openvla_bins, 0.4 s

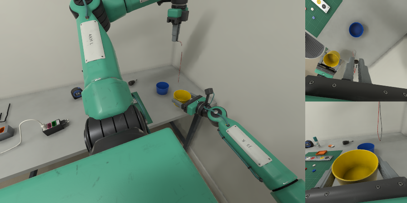R 151 -24 640, -57 -42 71, 82 -40 42, 88. L 114 -319 601, 0 73 68, 58 -56 59, 11. Camera 535, 0 -73 -68

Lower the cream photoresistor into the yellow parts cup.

128 128 128 128 128 128 181 141 146 68 128 170 167 1
